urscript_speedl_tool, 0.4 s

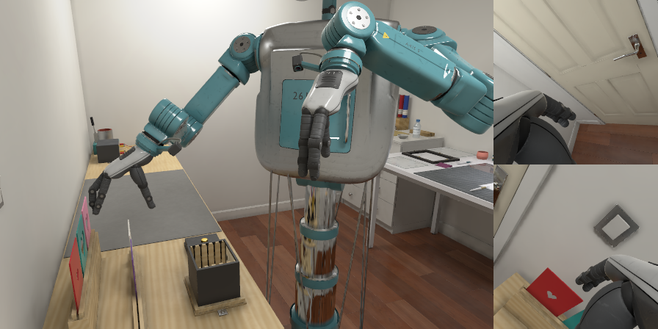R -279 308 731, -5 100 -2, -94 -5 -33, 96, tips 15 -12 123, 21 106 124, 4 106 125. L 109 146 528, 0 100 0, 42 0 91, 96, tips 15 12 123, 21 -106 124, 4 -106 125. Base. Camera 635, 0 28 96, 100 1 0

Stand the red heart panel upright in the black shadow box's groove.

speedl(in_tool([0.001, 0.140, 0.049, 0.00, 0.02, 0.00]), a=5) # right
rq_move(71) # right
set_thumb([0.001, 0.041, 0.002]) # right
set_index([0.000, -0.042, 0.002]) # right
set_middle([0.000, -0.041, 0.000]) # right
speedl(in_tool([0.000, 0.000, 0.000, 0.00, 0.00, 0.00]), a=5) # left
rq_move(0) # left
set_thumb([0.000, 0.000, 0.000]) # left
set_index([0.000, 0.000, 0.000]) # left
set_middle([0.000, 0.000, 0.000]) # left
set_base([0.000, 0.000, 0.000])
